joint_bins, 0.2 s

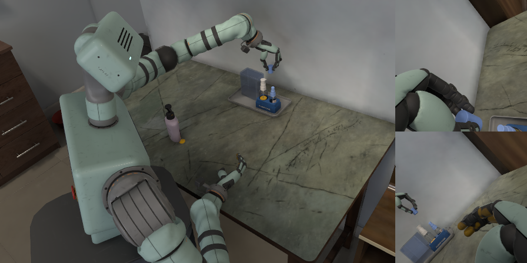R joints 25 32 -67 119 100 47 -11, 381 49 88, 28 96 5, 96 -28 0, 43, tips -22 21 90, 18 76 105, 4 77 105. L joints 73 55 -35 67 93 -80 23, 695 298 197, 2 -2 -100, -94 34 -3, 11, tips 12 -26 105, 19 -47 106, 3 -51 105. Torso joints 184. Base. Camera 88 -700 887, 21 74 -64, 92 -38 -14

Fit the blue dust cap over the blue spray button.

128 128 128 128 128 128 128 133 128 128 128 128 128 128 128 128 128 121 121 123 127 109 142 137 1 128 128 128 128 128 128 128 128 128 128 128 128 128
